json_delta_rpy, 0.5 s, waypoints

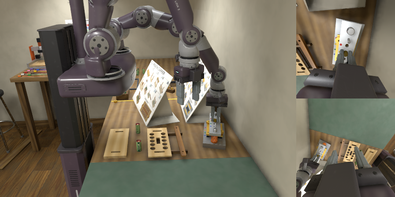R 347 -200 1161, 0 0 -100, -89 -46 0, 55. L 522 31 955, 0 -1 -100, 97 -25 0, 14. Base. Camera 210 -966 1488, -1 92 -39, 100 -1 -3

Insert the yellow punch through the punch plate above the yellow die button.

{"right": {"position": {"x": 0.2, "y": 0.6, "z": -0.2}, "rotation": {"roll": -0.1, "pitch": 0.0, "yaw": 0.0}}, "left": {"position": {"x": -0.5, "y": 0.7, "z": -0.9}, "grip": 0.31}, "base": {"forward": 0.0, "left": -0.1, "turn_left": 0.0}}
